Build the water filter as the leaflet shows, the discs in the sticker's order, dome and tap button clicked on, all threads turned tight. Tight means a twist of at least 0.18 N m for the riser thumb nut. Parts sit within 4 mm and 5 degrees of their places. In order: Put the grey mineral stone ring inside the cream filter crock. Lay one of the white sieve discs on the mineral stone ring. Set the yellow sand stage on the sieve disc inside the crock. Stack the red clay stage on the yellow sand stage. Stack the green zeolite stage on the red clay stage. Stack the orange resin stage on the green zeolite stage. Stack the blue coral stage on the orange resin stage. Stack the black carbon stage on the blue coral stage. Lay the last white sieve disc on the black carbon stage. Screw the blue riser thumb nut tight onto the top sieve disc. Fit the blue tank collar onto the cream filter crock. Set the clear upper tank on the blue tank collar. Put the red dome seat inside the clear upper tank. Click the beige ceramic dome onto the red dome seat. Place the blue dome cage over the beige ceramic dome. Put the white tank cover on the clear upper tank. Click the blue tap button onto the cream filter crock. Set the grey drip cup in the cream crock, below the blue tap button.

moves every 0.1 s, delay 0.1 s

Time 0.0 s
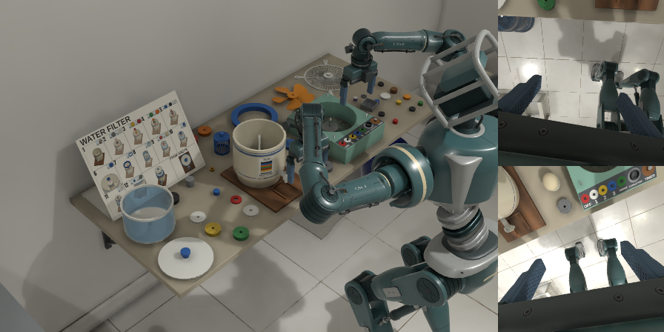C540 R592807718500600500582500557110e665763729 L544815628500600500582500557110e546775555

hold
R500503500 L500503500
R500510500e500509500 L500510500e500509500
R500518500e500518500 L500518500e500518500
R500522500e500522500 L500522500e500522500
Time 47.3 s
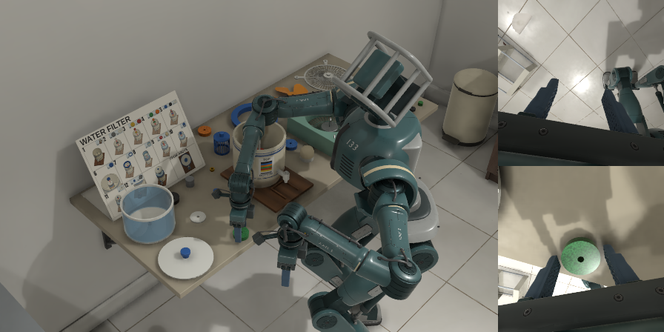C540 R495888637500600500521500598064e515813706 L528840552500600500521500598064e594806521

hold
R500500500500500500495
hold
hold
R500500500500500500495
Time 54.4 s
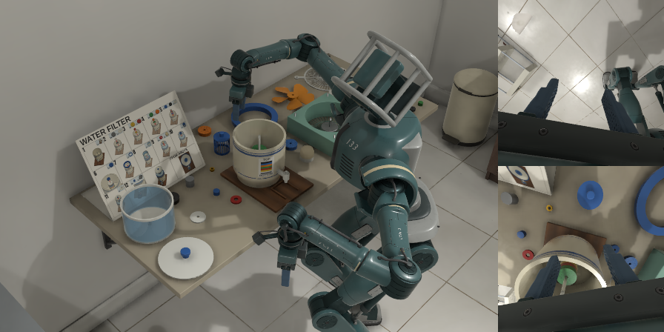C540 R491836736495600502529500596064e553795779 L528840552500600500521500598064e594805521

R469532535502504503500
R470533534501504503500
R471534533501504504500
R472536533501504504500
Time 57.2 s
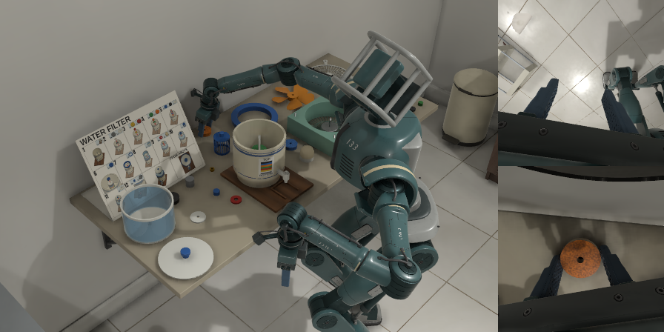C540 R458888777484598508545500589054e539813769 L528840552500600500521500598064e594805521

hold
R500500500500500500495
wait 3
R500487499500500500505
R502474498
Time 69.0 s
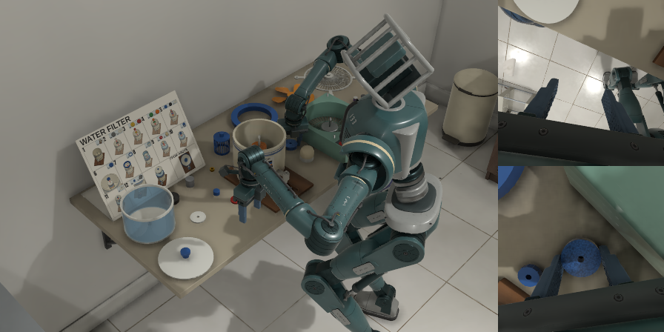C540 R541887756497598517598500518052e587809802 L502840611500600500557500582064e551806557

hold
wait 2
R500488500
R499475500500498500500
R498462498500493500500
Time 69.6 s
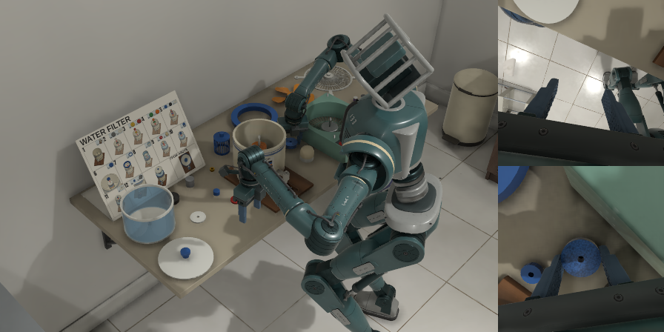C540 R541884756497598517598500519052e587808802 L502840611500600500557500582064e551806557

R496453496500490500500
R494449494500489500500
R492449491500488500500
R489450487500487500500e492473491
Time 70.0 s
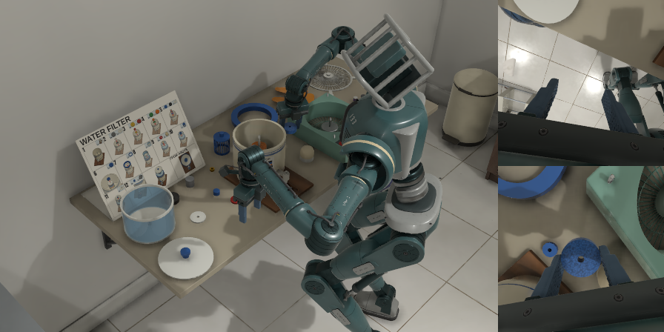C540 R539861753494599516594500535052e589797802 L502840611500600500557500582064e551806557

R486451484500487500500
R483455479500488500500
R480459475500488500500
R476466468501488500500
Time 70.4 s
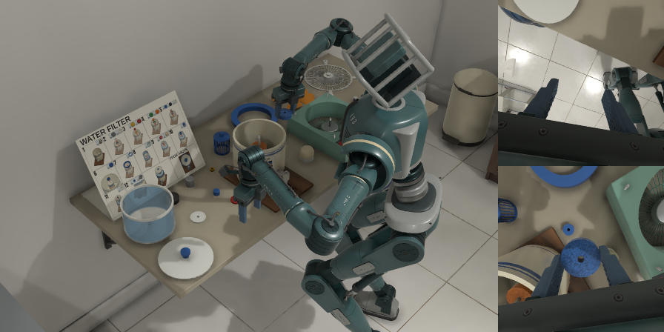C540 R533843745491599515586500550052e584789798 L502840611500600500557500582064e551805557

R474475463500488500500
R472487458500488500500
R472497456500488501500
R473506457500488501500e471500465
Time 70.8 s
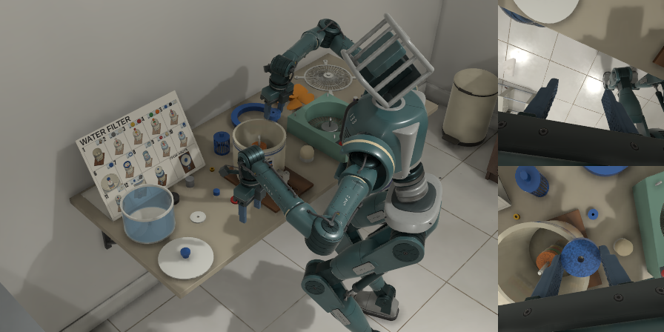C540 R521834729489599513576499565052e571783785 L502840611500600500557500582064e551805557

R475510461499489501500e476502468
R481510470499492500500
R487507480500495500500
R494504490500497501500
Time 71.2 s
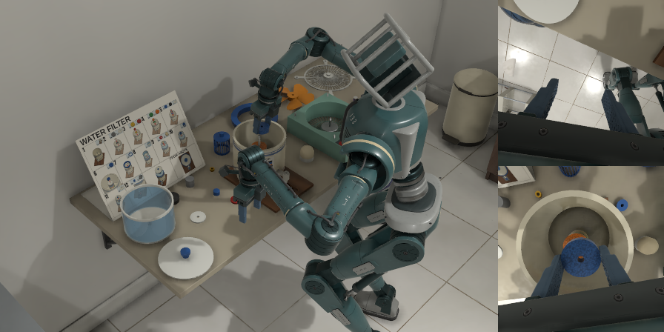C540 R512837713488599511565499576052e560784771 L502840611500600500557500582064e551805557

hold
R500500501
hold
R500500500
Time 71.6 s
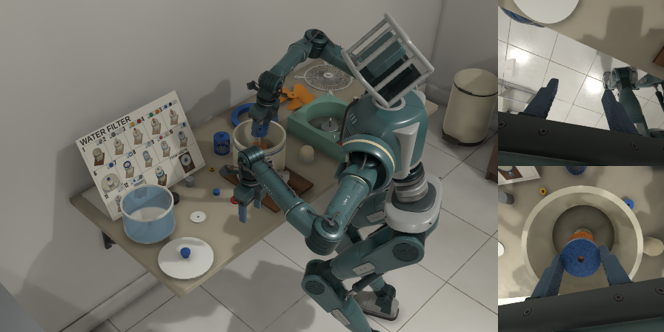C540 R510838712486598511564500577052e558785769 L502840611500600500557500582064e551805557

R500504501
R499509501
R499511501
R500512500
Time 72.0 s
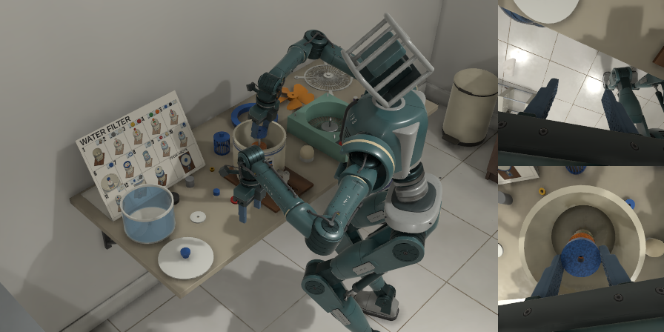C540 R510841712487598511564500577052e558786769 L502840611500600500557500582064e551805557

R500519500
R500525500
R501525500
R500518500500500500505
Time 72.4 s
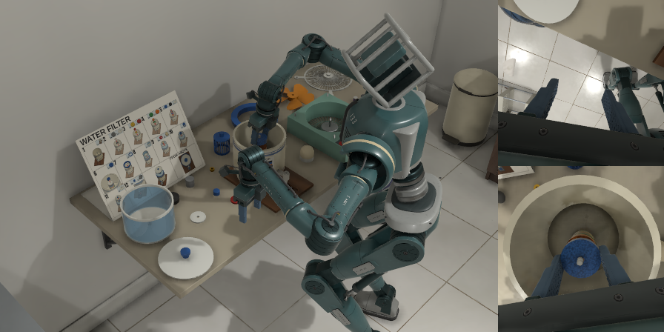C540 R510849712487598511564500577052e557790770 L502840611500600500557500582064e551805557

R500509501
hold
hold
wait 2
R500500500500500500513
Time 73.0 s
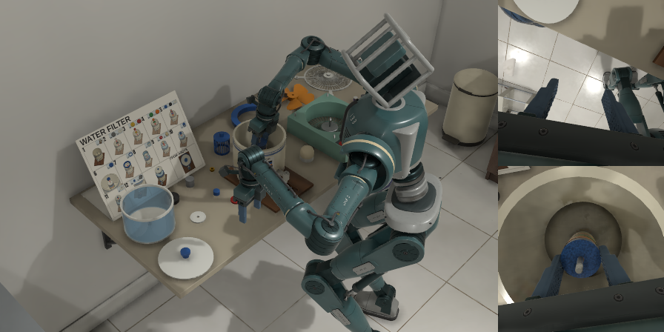C540 R510852712486598511564500577051e557792770 L502840611500600500557500582064e551805556

hold
hold
hold
R500493500 L496502504500499501500
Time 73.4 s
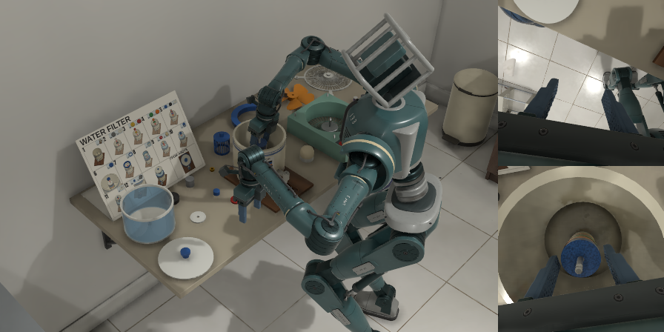C540 R510853712486598511564500577064e557792770 L502840611500600500557500582064e551805557

R500481500 L488506512500496502500
R500471501 L478510520501493503500
R500467501 L470514528501491504500
R503465505500500499500 L465516533501489504500
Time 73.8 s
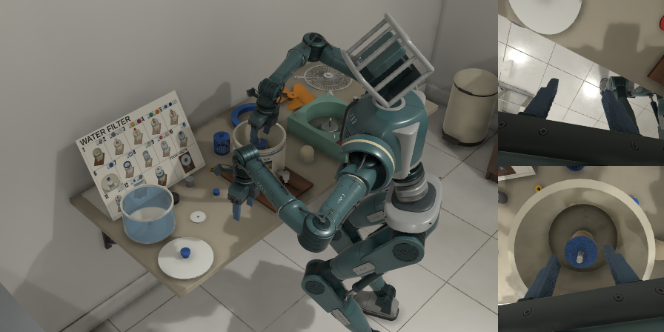C540 R510843712486598511564500577064e558789770 L496843617496600501551501586064e546805559

R510466513 L463517536502489505500
R517470524499499498500 L463517536502489506500
R524476535498499498500 L463517536501488506500
R528486542498499498500e533496539 L463517537501488506500e470502532
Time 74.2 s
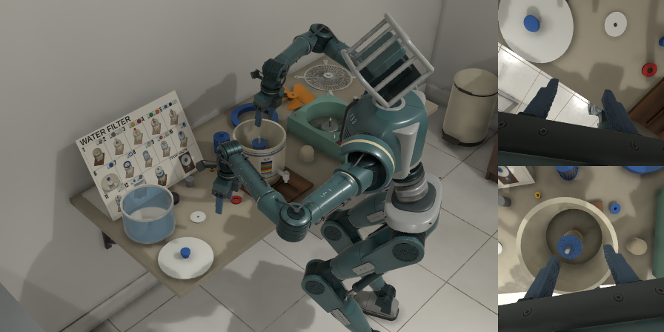C540 R516829720488599510563500578064e563782775 L480851632489599501535503594064e532807570

R530495545499499498500 L462517537502488506500
R531501546499498497500 L462516536502488506500
R530505546 L463517536501489505500
R530509546499499498500 L463517537501489506500
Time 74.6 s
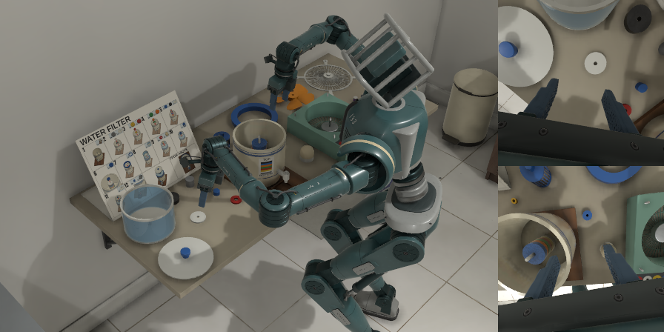C540 R529827739491599507561500579064e578783792 L464859648481598500518503598064e519809585

R531511546498499497500 L463518536502488506500
R530511545498499497500e548515526 L463518536502488506500e484506546
R530511545499499498500e549514521 L464519537501488506500e486506549
R530511545499499498500e550515517 L466519536501489506500e489508551
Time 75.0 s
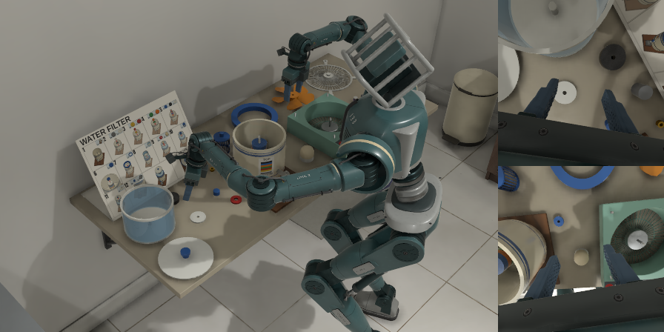C540 R544832762494600504560501580064e604792808 L446868666473596497497502600064e509813610

R531511545499499497500 L469520534501489506500e494511553
R531510545499499497500 L474518529501491505500e499508547
R531509545499499498500 L482514522501493504500
R530508544499499498500 L489508512501496503500
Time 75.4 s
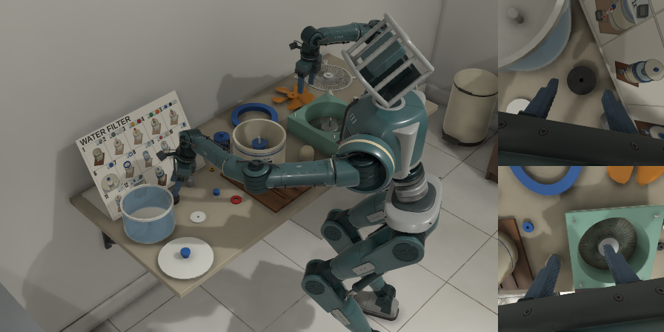C540 R558837782497600501559501581064e626799811 L435876679468594494484501599064e508817631

R529507542499499498500 L495503505
R525505536500499498500
R519503526500499498500
R511502516
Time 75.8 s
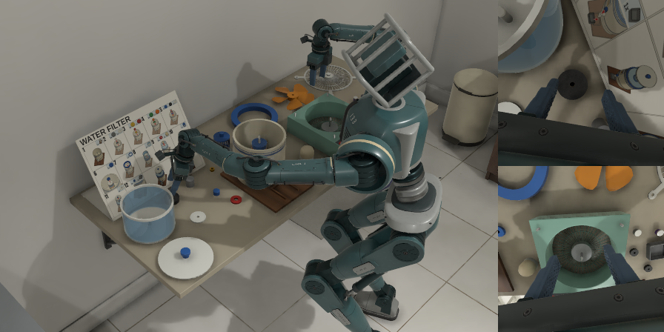C540 R569839797500600500557500582064e641804810 L434876680466594494483500599064e509817633

hold
hold
hold
R500500500
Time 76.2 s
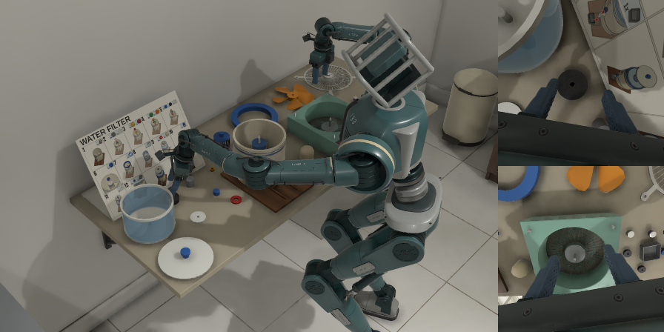C540 R570840799500600500557500582064e642805810 L434876680466594494483500599064e509817633

L500501499
L500508496
L499517492500499500500
L499520492
L500519494
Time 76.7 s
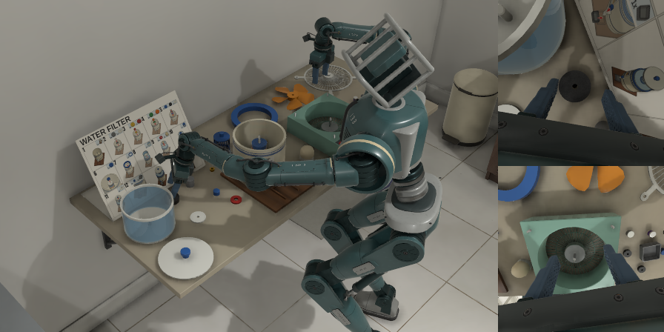C540 R570840799500600500557500582064e642805810 L434881678466594494482500598064e509820632

L500516497
L500513499
L500507501
hold
